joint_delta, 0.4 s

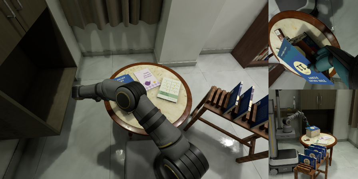R joints -34 65 30 65 -70 92 -42, 459 241 611, 48 -87 -7, -3 7 -100, 5, tips 12 29 104, 19 46 106, 5 47 105. Torso joints 268. Base. Camera 14 156 1232, 60 -3 -80, -5 -100 0

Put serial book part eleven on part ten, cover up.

R491525493479498498498495t501517494i499491496m500494497 B500500500
